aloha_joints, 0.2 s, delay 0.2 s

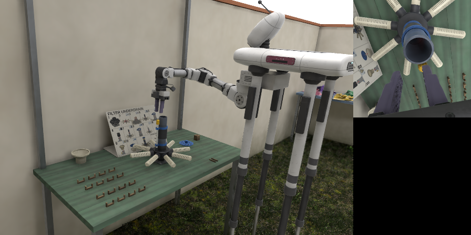R joints 9 104 -83 100 106 -89 5, 601 359 328, -2 8 -100, -100 3 2, 31. Torso joints 666. Base. Camera -531 1436 744, 65 -71 -28, -72 -69 6
[0.155, 1.810, -1.451, 1.751, 1.847, -1.559, 0.082, 0.28, 0.666, 0.000, 0.000, 0.000]

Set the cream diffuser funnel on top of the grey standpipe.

[0.473, 1.661, -1.315, 1.776, 1.895, -1.472, -0.102, 0.36, 0.665, 0.000, 0.000, 0.000]
